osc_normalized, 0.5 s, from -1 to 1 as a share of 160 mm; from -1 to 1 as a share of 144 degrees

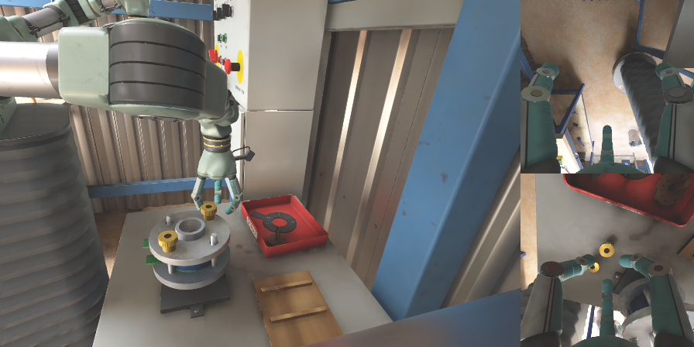R 473 -255 94, -1 0 -100, -43 -90 0, 42, tips 0 -29 147, 25 14 146, -25 15 146. L 439 221 329, 0 0 -100, 21 -98 0, 142, tips 0 82 147, 71 -41 147, -71 -41 147. Base. Camera 235 -782 462, 51 74 -43, 84 -54 5

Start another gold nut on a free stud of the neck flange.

[0.002, 0.006, -0.151, 0.000, 0.000, 0.015, 0.41, 0.000, 0.000, 0.000, 0.000, 0.000, 0.000, 0.000, 0.000, 0.000, 0.000, 0.000, 0.000, 0.000, 0.000, 0.000, -1.00, 0.000, 0.000, 0.000, 0.000, 0.000, 0.000, 0.000, 0.000, 0.000, 0.000, 0.000, 0.000]
